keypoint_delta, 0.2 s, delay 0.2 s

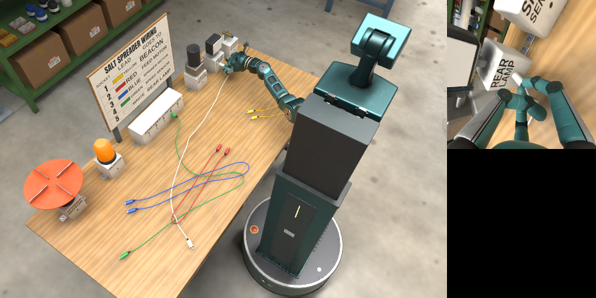R 12 1274 1375, -60 65 48, 50 76 -41, 17, tips 0 29 104, 9 5 150, -10 6 151. Base. Camera 1320, 0 83 56, 100 0 0

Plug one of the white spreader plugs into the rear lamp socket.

R501500499494490506505508496t500500502i508504499m492504499 B500500500
